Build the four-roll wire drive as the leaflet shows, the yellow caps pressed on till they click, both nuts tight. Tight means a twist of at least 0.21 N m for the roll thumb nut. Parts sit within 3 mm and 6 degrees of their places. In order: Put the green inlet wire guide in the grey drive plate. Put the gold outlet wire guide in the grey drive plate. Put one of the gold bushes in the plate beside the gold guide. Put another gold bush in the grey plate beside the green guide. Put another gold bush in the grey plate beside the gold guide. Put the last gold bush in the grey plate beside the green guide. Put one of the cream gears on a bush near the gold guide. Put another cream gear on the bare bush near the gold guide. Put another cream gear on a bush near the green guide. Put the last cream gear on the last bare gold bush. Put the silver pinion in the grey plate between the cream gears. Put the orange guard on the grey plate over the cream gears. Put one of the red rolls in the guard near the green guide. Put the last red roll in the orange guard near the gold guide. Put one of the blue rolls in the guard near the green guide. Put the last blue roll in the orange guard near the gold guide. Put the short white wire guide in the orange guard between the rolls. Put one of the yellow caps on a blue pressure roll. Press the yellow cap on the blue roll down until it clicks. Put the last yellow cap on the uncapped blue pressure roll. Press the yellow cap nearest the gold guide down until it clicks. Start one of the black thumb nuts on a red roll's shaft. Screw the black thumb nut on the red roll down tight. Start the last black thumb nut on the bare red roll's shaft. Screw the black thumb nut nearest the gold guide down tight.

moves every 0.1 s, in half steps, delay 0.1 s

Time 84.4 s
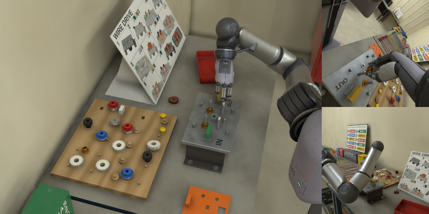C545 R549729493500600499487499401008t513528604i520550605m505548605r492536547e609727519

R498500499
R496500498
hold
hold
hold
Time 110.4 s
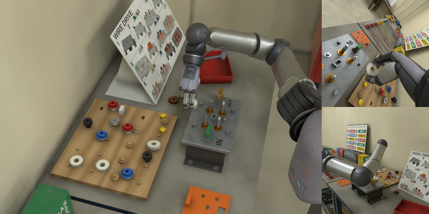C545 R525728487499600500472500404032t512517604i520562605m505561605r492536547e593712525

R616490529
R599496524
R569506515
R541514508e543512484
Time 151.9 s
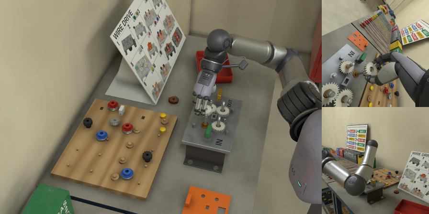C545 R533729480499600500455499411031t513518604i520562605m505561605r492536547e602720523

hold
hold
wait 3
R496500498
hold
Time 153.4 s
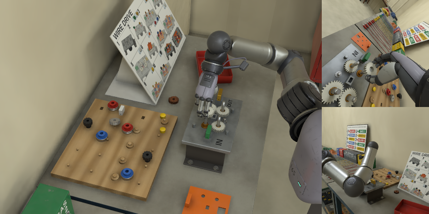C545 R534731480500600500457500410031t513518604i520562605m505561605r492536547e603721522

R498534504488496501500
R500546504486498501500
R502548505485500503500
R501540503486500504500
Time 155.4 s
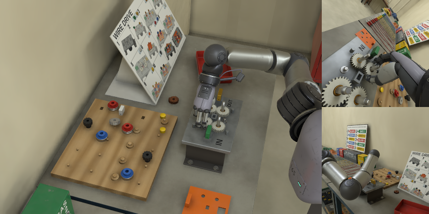C545 R534743480501600498459499409031t513518604i520562605m505561605r492536547e608723521

R499504497
R499510497t500511498i500495499m500496499
Rt500504500i500498500m500499500
R501506498t500499500i500501500m500501500
Rt500498500i499502500m500502500
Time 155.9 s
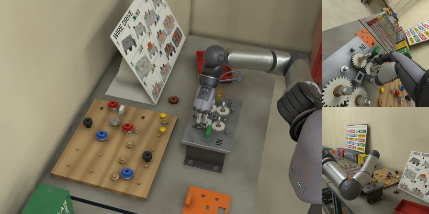C545 R534744480501600498459499409032t513517604i520562605m505561605r492536547e608723521

R501500498t500497500i500503500m500503500
Rt500496500i500504500m500504500
Ri500502500
Rr500499504
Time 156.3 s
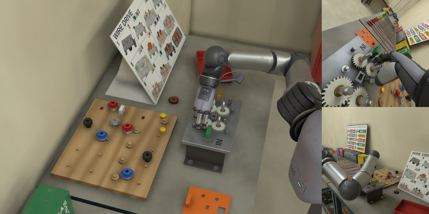C545 R534744480501600498459499409040t512513605i520566605m505565605r492536547e608723521

Rm500501500
Rm500501500r500500505
Rr500499505
hold
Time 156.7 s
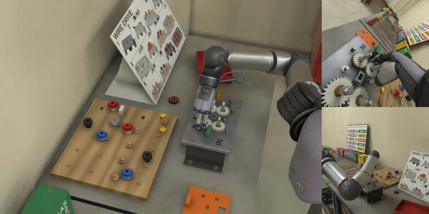C545 R534744480501600498459499409042t512512605i520567605m505566605r492535551e608723521

Rr500499503
hold
R499496497
R499476497
R499452497
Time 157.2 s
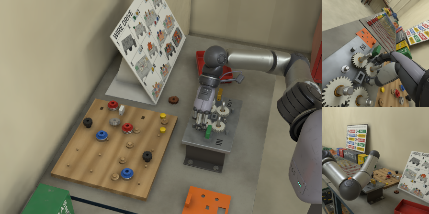C545 R534744480501600498459499409042t512512605i520567605m505567605r492534555e608723521

R499426497
R494414499500502500500t500499500i500501500m500501500
R480426503498506499500
R463450510496514500500
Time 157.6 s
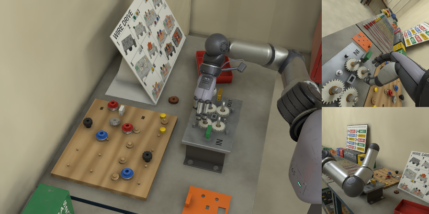C545 R533731480501600498458499409043t512512605i520567605m505567605r492534555e604721522

R437480516492522498500t500499500i500501500
R415502522489532499500
R396516528488538498500
R388524531488540498500
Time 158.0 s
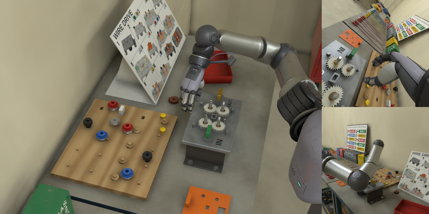C545 R522728484502600493446495416044t512511605i520568605m505568605r492534555e597716524

R385530531488542498500
R385534531487542495500
R384536533487542495500
R384538533488542493500
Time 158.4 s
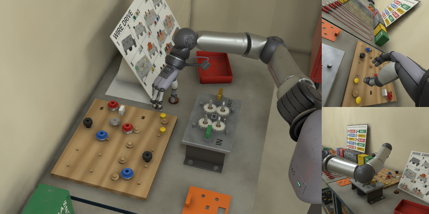C545 R502733489502599484426491433045t512511605i520568605m505568605r492534555e588710525

R384542533488542493500
R384544533488544493500
R384544533488542493500
R387544532489542492500
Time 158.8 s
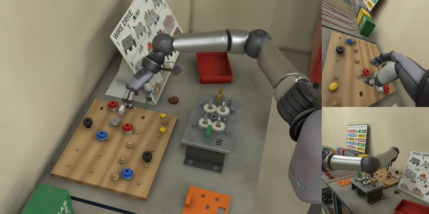C545 R481740495502597475411490455045t512511605i520568605m505568605r492534555e575703523

R401548528490536493500
R420554523492530493500
R449556514495520497500
R476552507
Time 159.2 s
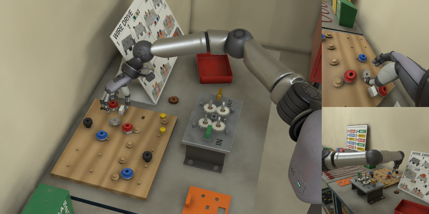C545 R465748499501595469404493473045t512511605i520568605m505568605r492534555e560698517

R492536502500504500500
hold
hold
hold
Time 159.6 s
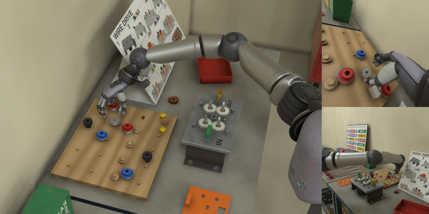C545 R462755500501595468403493477045t512511605i520568605m505568605r492534555e556699515

R504498497
hold
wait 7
R504496497
hold
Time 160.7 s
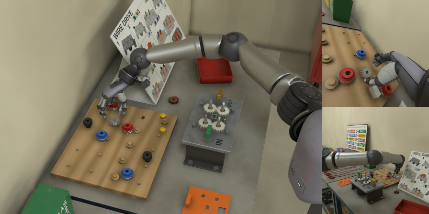C545 R462755500501595468403493477045t512511605i520568605m505568605r492534555e556699515

hold
R501498498
hold
R501502498t500503500i500497500m500497500
R502512496t500505500i500498500m500498500
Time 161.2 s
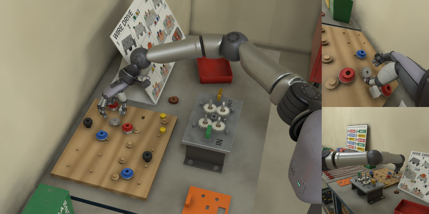C545 R462755500501595468403493477045t512511605i520568605m505568605r492534555e556699515

R501524494t500503500i500497500m500498500
R500528491t500505500i500498500m500498500
R500524491t500499500i500499500m500499500
R501514494t500499500
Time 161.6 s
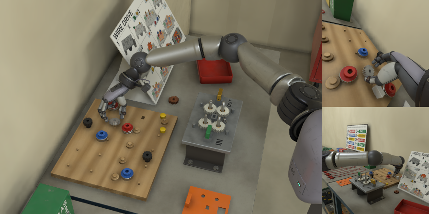C545 R462758499501595468403493477038t512514605i520565605m505565605r492534555e555700515

R502506496
hold
Rt500504500i500496500m500496500
Rt500505500i500495500m500495500
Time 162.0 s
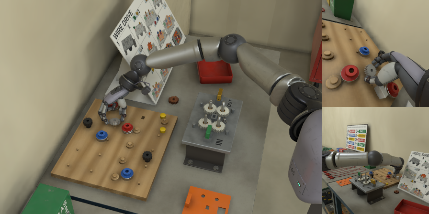C545 R462760499501595468403493477038t512514605i520565605m505565605r492534555e555700514

Ri500495500m500495500
Rt500505500i500496500m500496500
Rt500504499m500498499
Rt501509498i500496499m500497499r500500498
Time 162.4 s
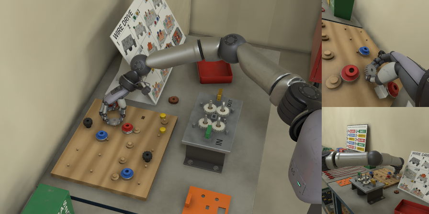C545 R462760499501595468403493477029t512518605i520560605m505560605r492534555e555700514

Rt501514497i499494499m500494498
Ri499494498r500500497
Rt501514497i499492498m500492498
Rr500500498
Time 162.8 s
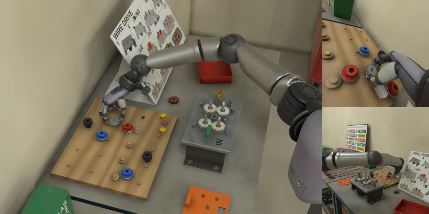C545 R462760499501595468403493477026t513520604i520559605m505559605r492534553e555700514

Rr500500498
Rr500500498
Rt501511497i499494499m500494498r500500498
Rt501509498i499496499m500495498r500500498
R501494498r500500498
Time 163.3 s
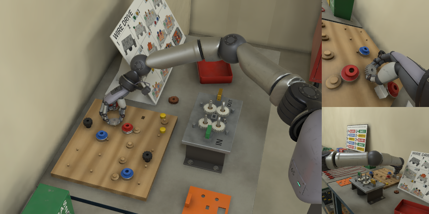C545 R462760499501595468403493477026t512520604i520558605m505558605r492534551e555700514

R501476498t501510498m500495499r500501498
R505454498i500495499
R516430500503504499500
R536416501505506498500
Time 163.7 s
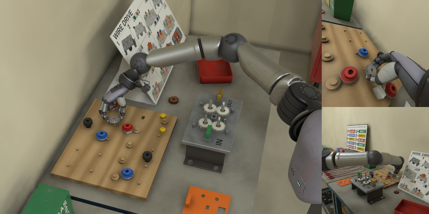C545 R462757499501595468403493477027t513519604i520559605m505559605r492535548e556699515

R563420502509512496500m500495498r500501499
R588432505513518493500t501511498m500494498
R606446505517522493500t501513497i499494499
R613452506519524494500t501514497i499493499m500493498
